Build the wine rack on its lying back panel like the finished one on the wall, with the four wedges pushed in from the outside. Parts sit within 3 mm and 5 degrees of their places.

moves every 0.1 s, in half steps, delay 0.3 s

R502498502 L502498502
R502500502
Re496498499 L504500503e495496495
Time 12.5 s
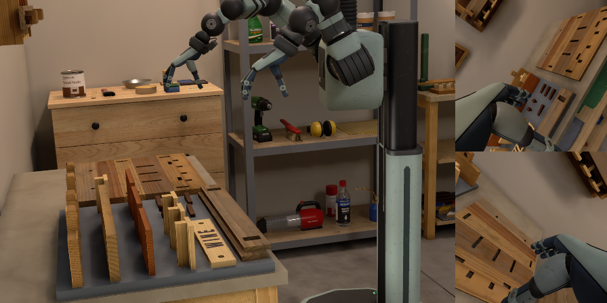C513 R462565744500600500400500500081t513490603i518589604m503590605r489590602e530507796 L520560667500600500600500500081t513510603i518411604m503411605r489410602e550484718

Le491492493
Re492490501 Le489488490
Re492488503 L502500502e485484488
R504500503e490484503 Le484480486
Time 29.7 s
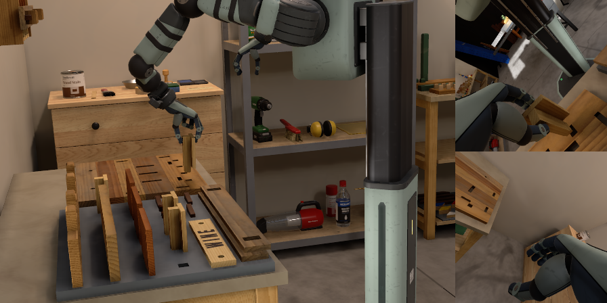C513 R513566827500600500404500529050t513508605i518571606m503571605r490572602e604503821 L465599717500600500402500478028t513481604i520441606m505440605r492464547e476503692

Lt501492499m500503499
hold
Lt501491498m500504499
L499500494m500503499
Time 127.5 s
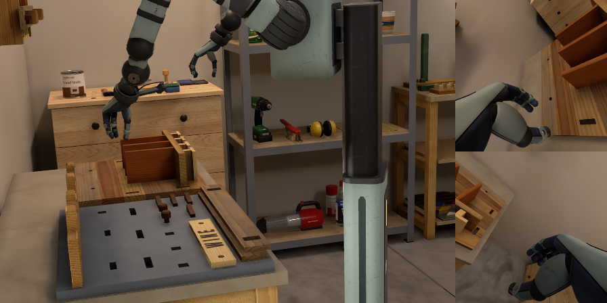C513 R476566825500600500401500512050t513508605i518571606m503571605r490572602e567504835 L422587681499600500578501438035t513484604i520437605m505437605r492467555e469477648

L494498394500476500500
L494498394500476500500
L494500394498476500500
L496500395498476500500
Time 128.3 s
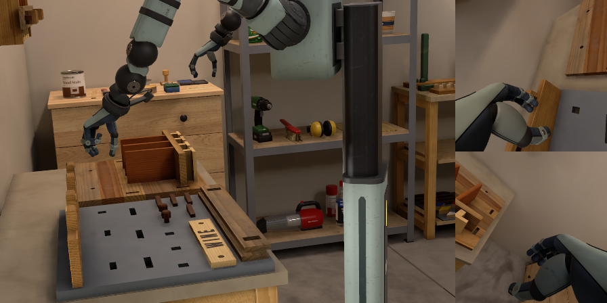C513 R476566825500600500401500512050t513508605i518571606m503571605r490572602e566504835 L420587637500600500595500468035t513484604i520437605m505437605r492467555e476478629

L496500395500476500500e515522462
L496500395498476500500e515524462
L494498396498476500500
L494500394500476500500
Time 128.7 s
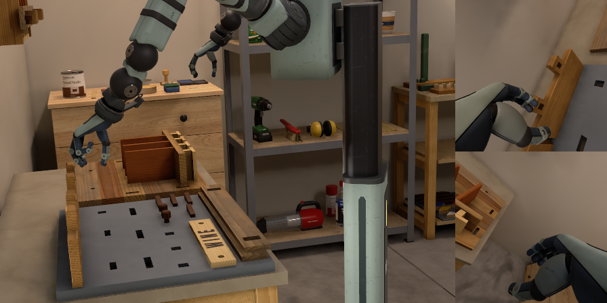C513 R476566825500600500401500512050t513508605i518571606m503571605r490572602e566504835 L418587614500600500599500486035t513484604i520437605m505437605r492467555e479481620

L496504395500476500500
L496508397500476500500
L495522404500478500500
L497538417498482500500
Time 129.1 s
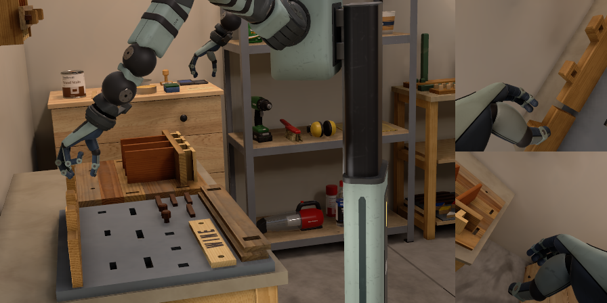C513 R476565825500600500401500512050t513508605i518571606m503571605r490572602e566504835 L417587588500600500600499506035t513484604i520437605m505437605r492467555e483489611

L499548449498488502500
L502550484
L504532501
hold
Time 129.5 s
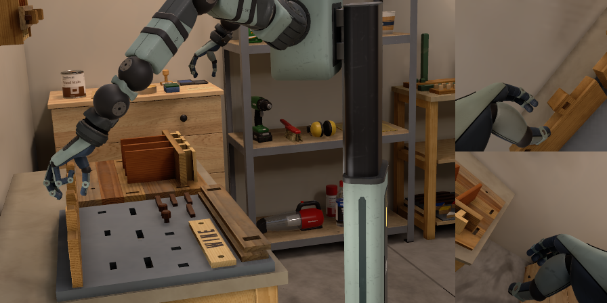C513 R476565825500600500401500512050t513508605i518571606m503571605r490572602e566504835 L416592570501600500598499520035t513484604i520437605m505437605r492467555e483499606

L502496502
hold
L502500502t500498500i500502500m500502500
L503516504t500496500
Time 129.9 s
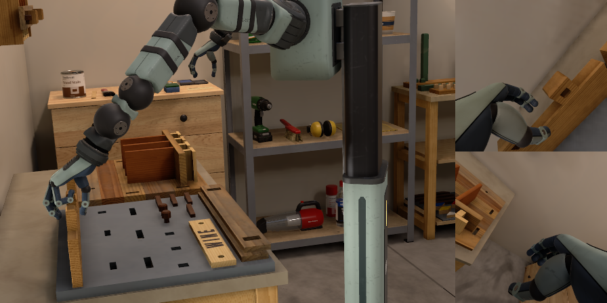C513 R475565825500600500401500512050t513508605i518571606m503571605r490572602e566503835 L416600568500600500598500522035t513484604i520437605m505437605r492467555e483506604

L505532505t501490499i500505499m500504499r500499499
L506538503t500498500i500503500m500502500r500499500
L504534501t500497500i500505500m500505500
L502520500t499498500r500500501
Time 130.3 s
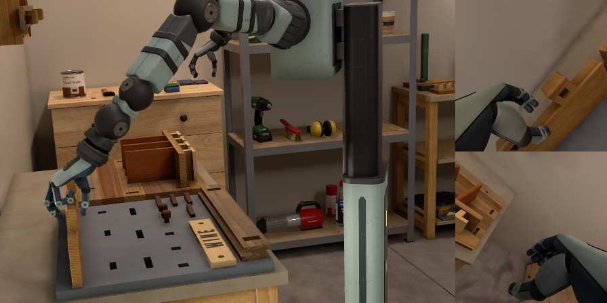C513 R476565825500600500401500512050t513508605i518571606m503571605r490572602e566503835 L416601568500600500598500522032t513483604i520439605m505438605r492467555e483507604

Li500505500m500505500
Lt500497500i500505500m500505500
Lt500497500m500505500
Lt500497500i500501500
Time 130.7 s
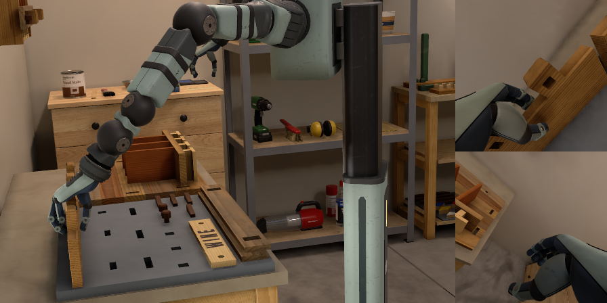C513 R476565825500600500401500512050t513508605i518571606m503571605r490572602e566503835 L416608568500600500598500522021t513477604i520444605m505443605r492466555e482513604

Lt501492498i499504499m500503499r500500499
Lt502480493i498510496m499508496r500500497
L502496500t503473488i498514494m499512493
L502486500t503476490i498513495m499511494
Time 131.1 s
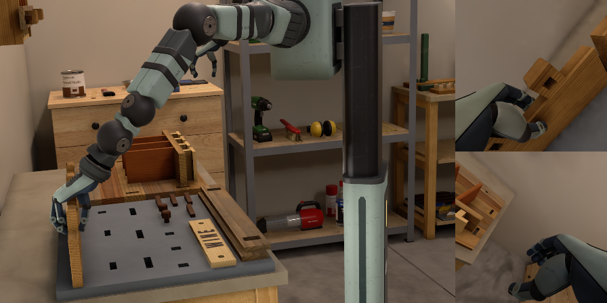C513 R476565825500600500401500512050t513508605i518571606m503571605r490572602e566503835 L416608569500600500598500522017t512476605i520447606m505447606r492466556e482513604

L502474502500500500500t503476490i499514495m500512495r500500498
L502466502r500500498
L502462502t502477491i498513496r500500498
L502458502t502479492i497512496m499510495r500500498
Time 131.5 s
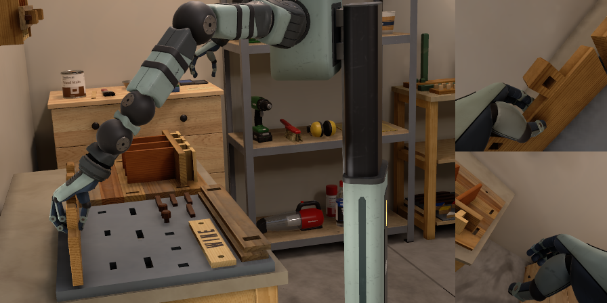C513 R475565824500600500401500512050t513508605i518571606m503571605r490572602e566504835 L416607568501600500598500522013t513474604i519448605m505448604r492466553e482512604

L502458502t502482494i498510497m499510496r500500498
L502470500t502484495i499509497m499508497r500500498
Lt502486495i499508497m499507497r500499498
Lt502487496i499507498m499506497
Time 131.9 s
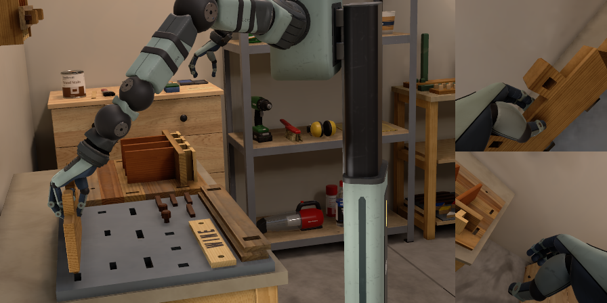C513 R476565825500600500401500512050t513508605i518571606m503571605r490572602e566503835 L416598569500600500598500522014t512474604i520448605m506448605r492466550e483504605

Lt502488496i499506498r500499499
Lt502487496i499507498r500499499
Lt502485495i498508497m500507497
L505496505t502484495i498509497
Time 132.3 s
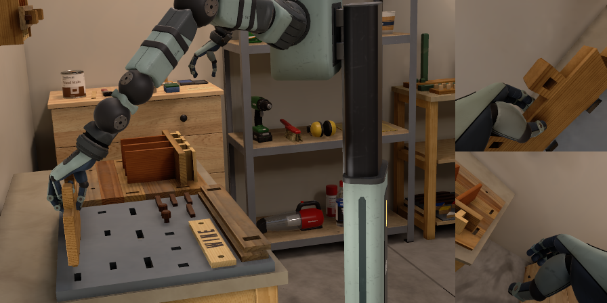C513 R475565825500600500401500512050t513508605i518571606m503571605r490572602e566503835 L416597568501600500598499522014t512475604i520448605m505448605r492465548e483503605

L505496507t502483495m500508497
L503494504t502483494
hold
hold
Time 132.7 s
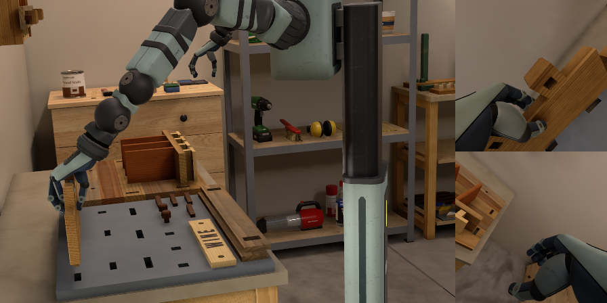C513 R476565825500600500401500512050t513508605i518571606m503571605r490572602e566503835 L416597569501600500598499522014t513475604i520448605m506448605r492464547e483503605

L504492503
L504470503t502484495
L501442504500502500500
L504420517500506500500
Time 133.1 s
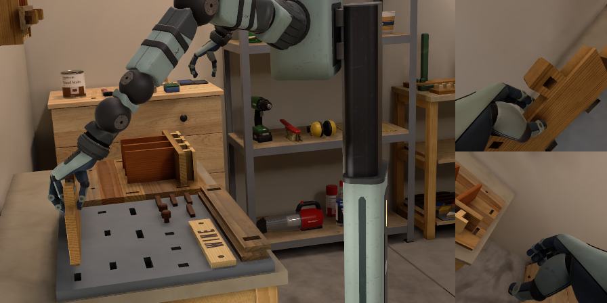C513 R475565825500600500401500512050t513508605i518571606m503571605r490572602e566503835 L416597569501600500598499522014t513474604i520448605m506448605r492464547e483502605

L510414534500510500500
L517440565500522500500t502485495i499508497m499507497e513436522
L526474592500532500500e509450521
L529494603500536500500t501486495
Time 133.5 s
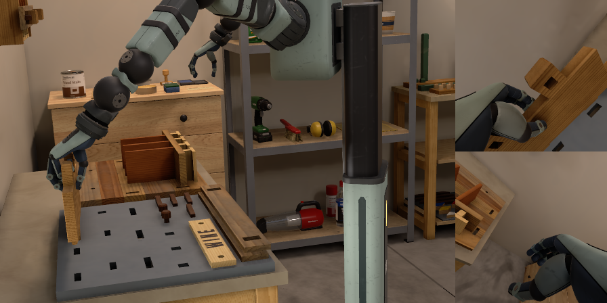C513 R475565824500600500401500512050t513508605i518571606m503571605r490572602e566504835 L417582572500600500598500518014t513475604i520448605m506448605r492464547e485490608

L526498606500538500500t501485495
L526498606500538500500t501484495
L526496606500538500500t502483494i499509497m499508496
L528496605500538498500
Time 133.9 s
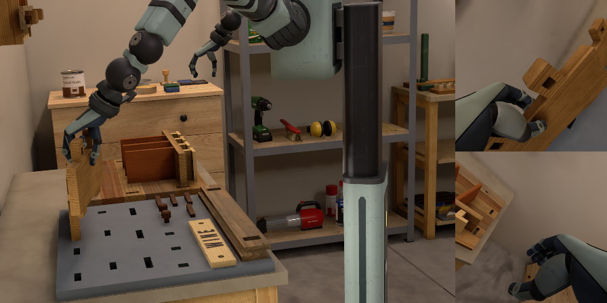C513 R476565825500600500401500512050t513508605i518571606m503571605r490572602e566503835 L422579594500600500600500492014t512475604i520448605m505448605r492464547e486480614

L528496605502538498500
L528496605502538500500
L526498604500538500500e492486529
L528498605500538500500t502482494
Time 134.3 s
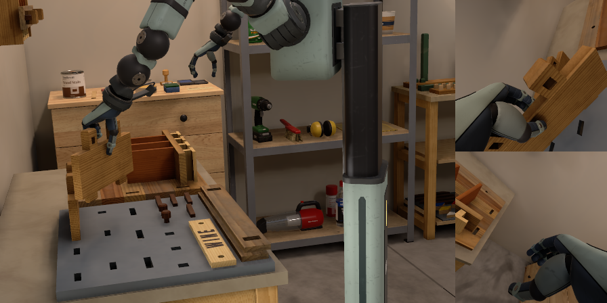C513 R476566825500600500401500512050t513508605i518571606m503571605r490572602e566503835 L426579614501600499594499467014t512475604i520448605m505448605r492464547e485475619

L526496604502536500500
L526496604502536500500
L528496605500538500500
L529496603500538500500
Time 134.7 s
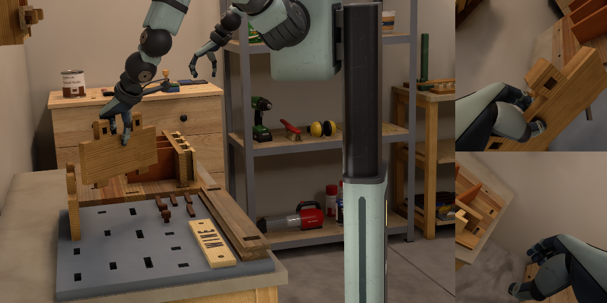C513 R476566825500600500401500512050t513508605i518571606m503571605r490572602e566504835 L432579641500600500579500439014t512475604i520448605m505448605r492464547e482471628

L529498603502538500500
L527498602502538500500
L526496604500538500500
L526496604500536500500
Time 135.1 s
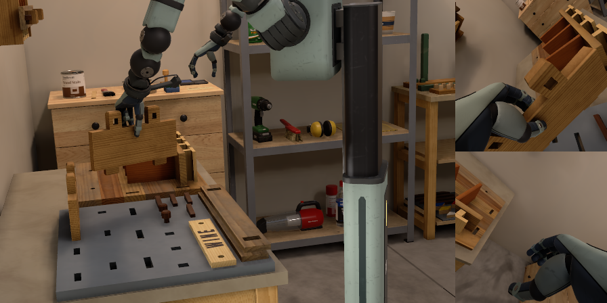C513 R476566825500600500401500512050t513508605i518571606m503571605r490572602e566504835 L438579664500600500558500419014t512475604i520448605m505448605r492464547e478470638

L527502600500536498500
L522522578502528500500
L515546552502518500500
L507566523502510500500
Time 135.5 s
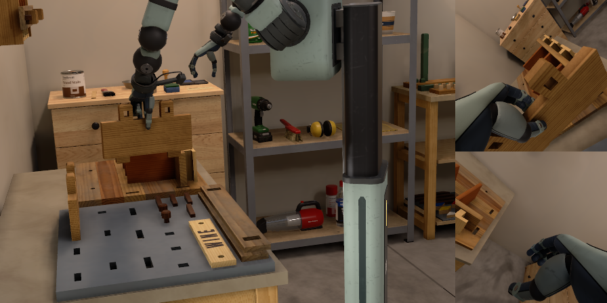C513 R476566825500600500401500512050t513508605i518571606m503571605r490572602e566504835 L442579685500600499536499407014t512475604i520448605m505448605r492464547e475469648

L501574504
L501570496
L503558496
L503532496
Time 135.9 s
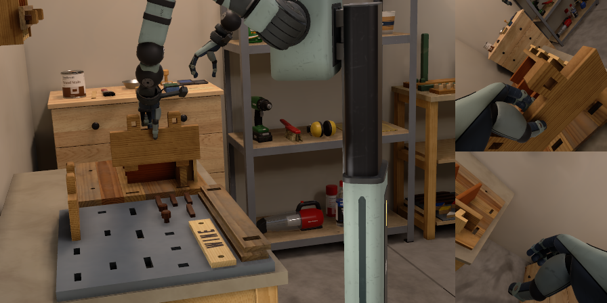C513 R476566825500600500401500512050t513508605i518571606m503571605r490572602e566504835 L444591695500600500524500403014t512475604i520448605m505448605r492464547e468477656

L502506498
hold
hold
hold
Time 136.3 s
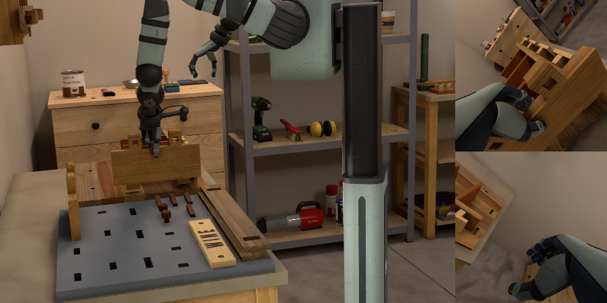C513 R475566825500600500401500512050t513508605i518571606m503571605r490572602e567504835 L444602695500600500524500403014t512475604i520448605m505448605r492464547e462489657

hold
L501498496
L499498496
L501498496
